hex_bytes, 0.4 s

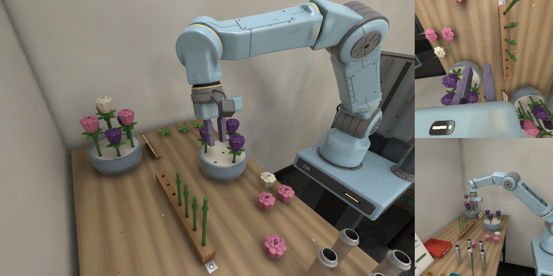R 21 245 374, 15 96 -23, -84 0 -54, 21. Base. Camera 482, 2 54 84, 100 -3 0

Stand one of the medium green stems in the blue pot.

98EAB291A63E8BFD5DB5E800800800
